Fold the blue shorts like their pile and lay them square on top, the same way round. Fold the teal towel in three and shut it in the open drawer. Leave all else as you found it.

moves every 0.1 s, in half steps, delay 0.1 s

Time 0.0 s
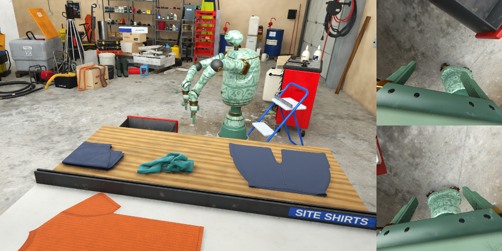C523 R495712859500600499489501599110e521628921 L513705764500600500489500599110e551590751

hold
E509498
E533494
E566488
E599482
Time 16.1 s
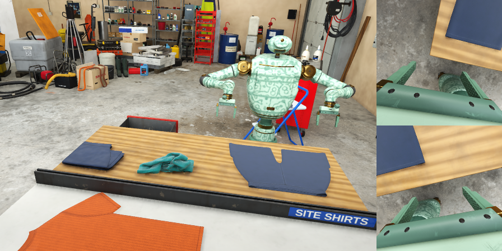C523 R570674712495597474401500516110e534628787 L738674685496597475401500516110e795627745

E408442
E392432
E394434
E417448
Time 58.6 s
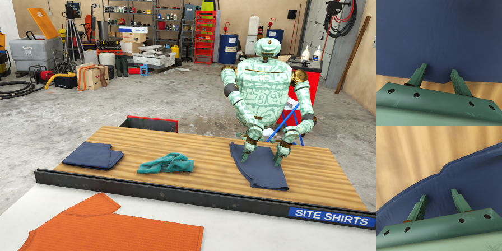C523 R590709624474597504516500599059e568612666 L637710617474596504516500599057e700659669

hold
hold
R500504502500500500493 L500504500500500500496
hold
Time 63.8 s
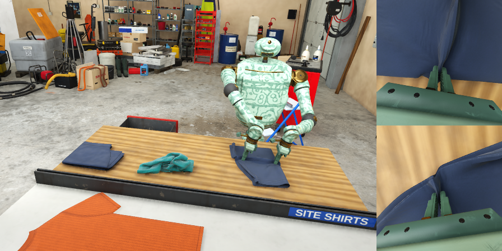C523 R590708624475597504516500599009e567611666 L636709617474596504516501599008e700659669

R500436502e494442499 L502434502
R500430502e498436500 L500428502
R498428502e498436502 L500426502
R498428502e497436507 L500428502
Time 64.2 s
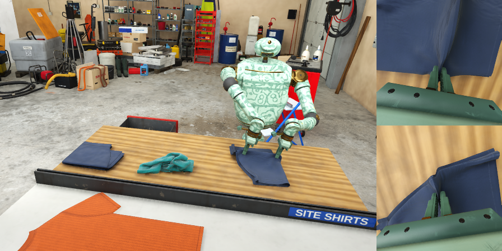C523 R590696624475597504516500599008e566600666 L637697617474597504516500599007e702655666

R498426502 L500426502
R499428504 L501428504
R499430504 L501428504
R499428504e498446514 L503428506e509464478
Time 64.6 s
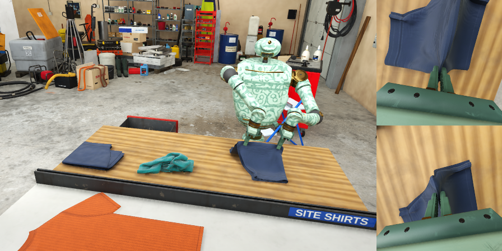C523 R590681624475597504516500599008e564587667 L637682618475597504516500599007e704648661

R499428506 L503428506
R499428508 L501428508
R499430508 L501430508
R500432510 L502430510
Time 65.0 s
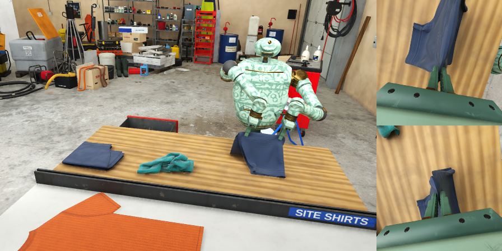C523 R590666626475597504516500599008e563576671 L637667619475597504516500599007e706640656

R502430512 L502428512
R502430514e508450523 L502428514
R503430516e506450525 L503430518
R503436518e502458524 L503436518
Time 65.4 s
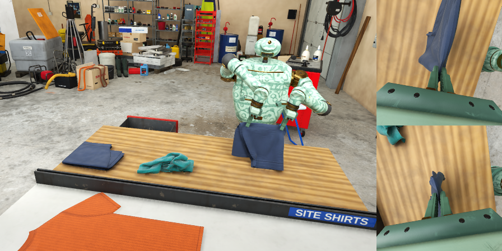C523 R590653627475597504516500599008e562566675 L638654620475597504516500599007e709629652

R501444516e498466523 L503442518
R500454512e501472520 L502452514
R502466510 L502464510
R501482508 L501480506
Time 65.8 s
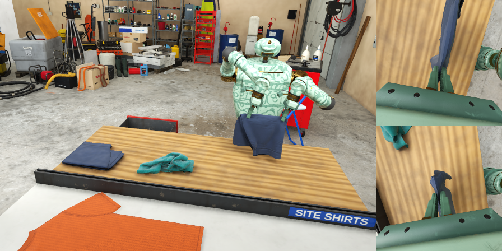C523 R591639631475597504516500599008e562558680 L638640624475597504516500599007e711620650

R501492504
L500498502
L500498502500500502500
hold
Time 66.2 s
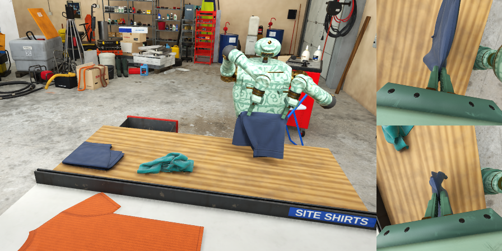C523 R591637632475597504516500599008e563557681 L638638625475597504516500599007e711618649

hold
hold
hold
hold
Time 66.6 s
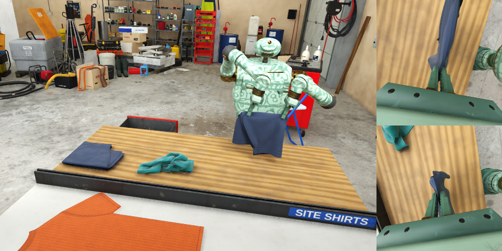C523 R591637632475597504516500599008e563557681 L638638625474597504516500599007e711618649

hold
hold
hold
hold
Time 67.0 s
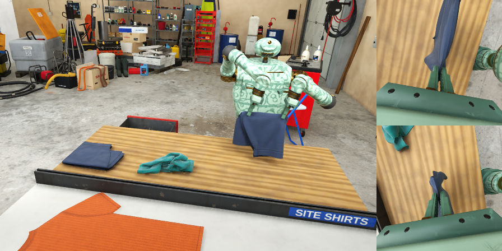C523 R591637632475597504516500599008e563557681 L638638625474597504516500599007e711618649

R499498496500494502500 L503496508500494500500
R501496492500486502500 L509496517500486500500
R504496485500476500500 L512494524500476500500e521498507
R505494481498470500500 L511494529500470500500
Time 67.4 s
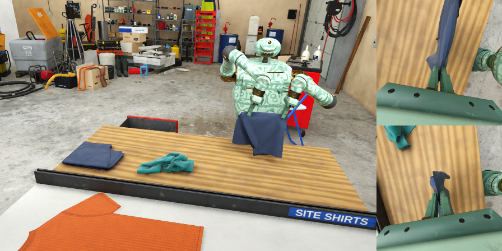C523 R591637631474597503511500599008e563558681 L639638626474597503511500599007e713617650

R507494479498468500500 L508494533500468500500
R509494480500468500500 L508494533500468500500
R511494480500468500500 L508492533502468500500
R513492478500466500500 L506492534502466500500
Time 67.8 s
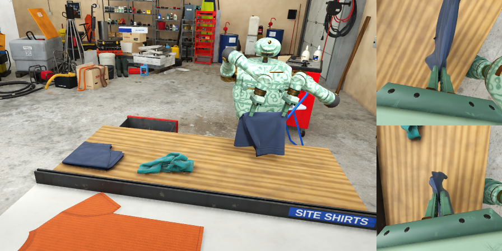C523 R593636627474597498492500600008e562560679 L640637632474597498492500600007e718616651

R515494479500468500500 L501494532500466500500
R515494481498468500500 L501494532500468500500
R517494481498466502500 L499492533502468500500
R519494481500466502500 L497492533502468500500e500480498
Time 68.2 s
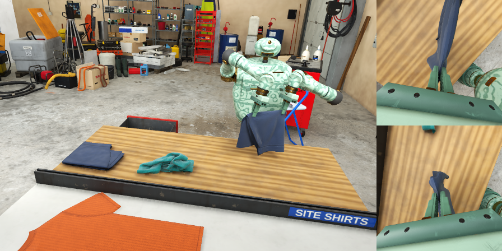C523 R596635622476597491466500594008e562562678 L641636639476597491466500594007e721611652

R521494480500468500500 L497492531500466500500
R523494482498468500500 L495494529500466500500
R524494484498468500500 L492494528500468500500
R526492486500468500500 L490492528500468502500
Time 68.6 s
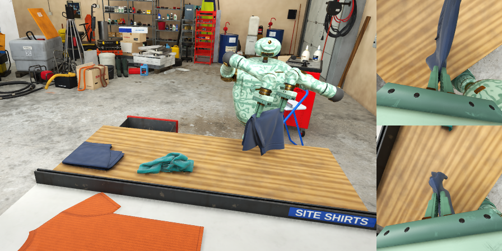C523 R600634618478597487447500585008e563565676 L641635644478597486447500585007e721606651

R526494486500468500500 L490492528500468502500
R528494487500468500500 L490492526500468500500
R531494489500468498500 L488494524502468500500
R531494489498466498500 L485494523502468500500
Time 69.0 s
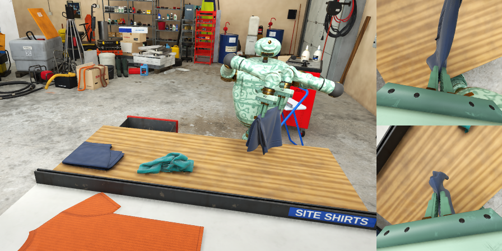C523 R606633614482597482427499568007e565568674 L639634650482596481427500568007e718599650

R531494491498466500500 L485494521500468500500e473468494
R531494493500468500500 L485492521500468500500
R530496495500472500500 L487492518500470502500
R528494495500474500500 L488494516500474502500
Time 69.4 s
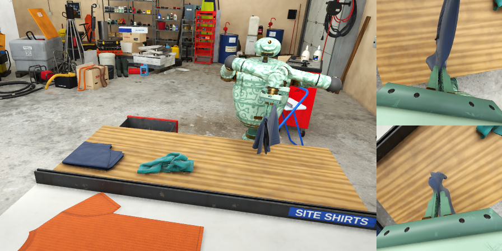C523 R613632612487597478413500549007e566571673 L635633655488597477413500549007e712591649

R522494498500478500500 L490496512500480500500
R516496499498484500500 L491496510500484500500
R508498499498492498500 L495496505500490500500
hold
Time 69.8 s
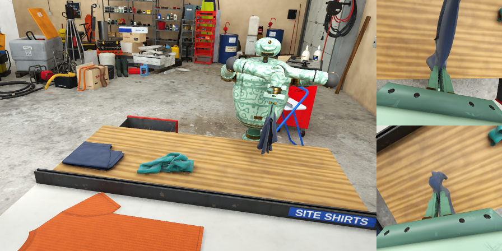C523 R617631611491597476406500534007e568572672 L633632657491597475406500535007e707585649

hold
L500498502
hold
B499499500
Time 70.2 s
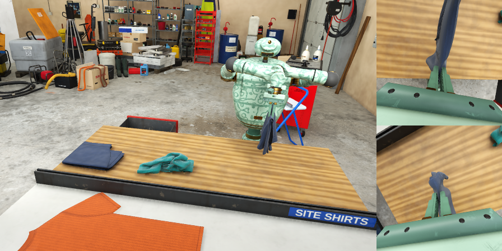C523 R618631611492597475406500533007e568573672 L633632657491597475406500533007e707585649

B496496500
B492493500
R499496504 B488490500
B485487500
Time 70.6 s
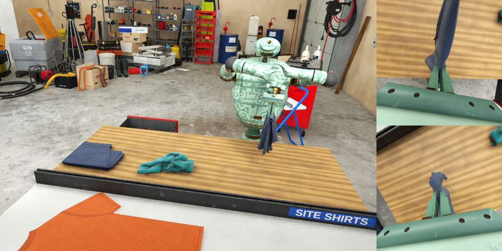C523 R617631613492597476406500533007e566573673 L632632659491597476406500533007e706585651

B481483500
B477480500
B474477500
B472474500
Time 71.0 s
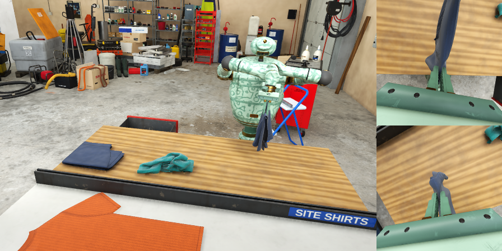C523 R611631621492597476406500533007e561573682 L627632667491597476406500533007e701585660

B469472500
B466470500
B463468500
B461465500
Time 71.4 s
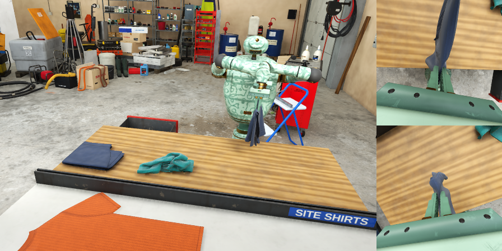C523 R602631636492597475406500533007e552573697 L617632682491597476406500533007e691585674

B459464500
B458463500
B456462500
B455460500
